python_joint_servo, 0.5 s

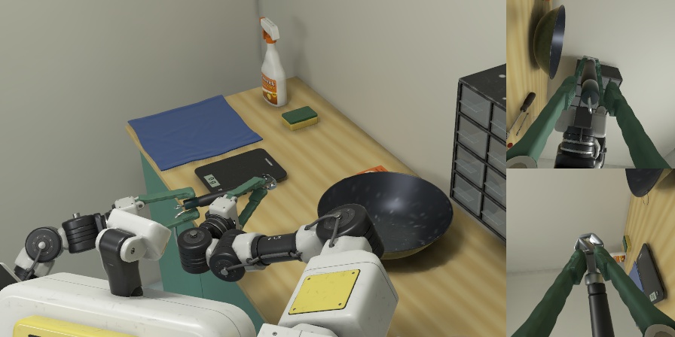R joints 125 3 -114 95 23 -104 -2, 742 -1 216, 98 -22 1, 0 -5 -100, 12. L joints 56 30 -8 115 -45 -4 148, 658 134 207, 59 -81 6, 2 9 100, 40. Torso joints 371. Camera -717 -575 1310, 77 31 -55, 33 -94 -7
right.servo_j([2.182, 0.048, -1.987, 1.658, 0.396, -1.821, -0.035])
right.gripper.move(0.012)
left.servo_j([0.979, 0.520, -0.139, 2.015, -0.787, -0.066, 2.591])
left.gripper.move(0.040)
torso.move(0.371)

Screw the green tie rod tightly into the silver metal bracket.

right.servo_j([2.181, 0.049, -1.985, 1.659, 0.396, -1.821, -0.036])
right.gripper.move(0.000)
left.servo_j([0.984, 0.526, -0.138, 2.006, -0.792, -0.049, 2.590])
left.gripper.move(0.000)
